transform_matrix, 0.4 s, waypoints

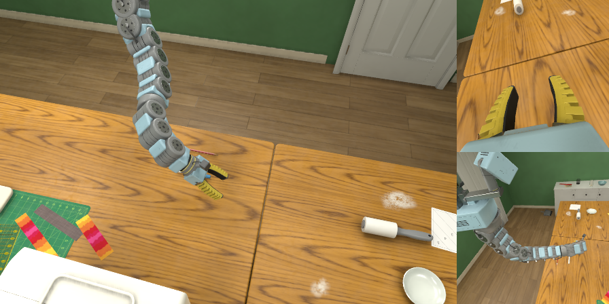R 747 239 101, 23 71 -67, 95 -30 0, 60. Base. Camera 1328 212 1107, -58 5 -81, 9 100 0
matrix: 0.201 0.953 0.229 0.747 0.638 -0.304 0.708 0.239 0.744 0.004 -0.669 0.101; gripper: 0.060
base: 0.000 0.000 0.000

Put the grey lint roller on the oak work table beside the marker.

matrix: 0.200 0.953 0.229 0.748 0.638 -0.304 0.708 0.240 0.744 0.004 -0.669 0.102
base: 0.020 0.064 0.002
